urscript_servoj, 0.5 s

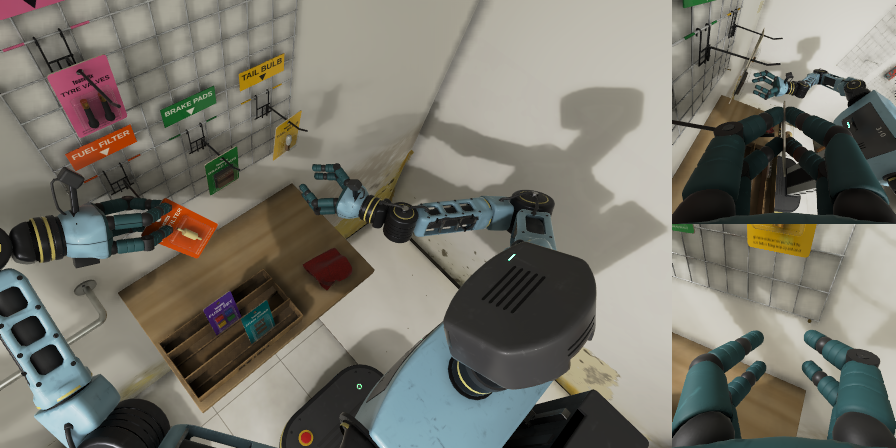R joints 29 64 -52 133 -17 -43 158, 534 -150 1000, 94 31 -14, 33 -92 19, 39, tips 19 -28 131, 19 28 131, -19 28 131, -19 -28 131. L joints 81 41 -41 59 133 -105 61, 520 193 1213, -18 -92 -35, -87 -2 50, 0, tips 19 6 130, 19 -6 130, -19 -6 130, -19 6 130. Torso joints 666. Base. Camera 148 285 1818, 29 -42 -86, -66 -73 14
servoj([0.4981, 1.1089, -0.9132, 2.3274, -0.3001, -0.7568, 2.7521]) # right
rq_move(166) # right
set_thumb([0.019, -0.028, 0.131]) # right
set_index([0.019, 0.028, 0.131]) # right
set_middle([-0.019, 0.028, 0.131]) # right
set_ring([-0.019, -0.028, 0.131]) # right
servoj([1.4224, 0.7071, -0.7103, 1.0306, 2.3139, -1.8303, 1.0641]) # left
rq_move(255) # left
set_thumb([0.019, 0.006, 0.130]) # left
set_index([0.019, -0.006, 0.130]) # left
set_middle([-0.019, -0.006, 0.130]) # left
set_ring([-0.019, 0.006, 0.130]) # left
set_torso([0.666])
set_base([0.000, 0.000, 0.0000])

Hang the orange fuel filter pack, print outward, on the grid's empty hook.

servoj([1.5033, 0.6212, -0.7664, 0.8689, 2.1744, -1.8837, 0.8711]) # left
set_thumb([0.019, -0.007, 0.124]) # left
set_index([0.019, 0.015, 0.117]) # left
set_middle([-0.019, 0.016, 0.117]) # left
set_ring([-0.019, -0.014, 0.118]) # left
set_base([0.000, 0.000, 0.0001])
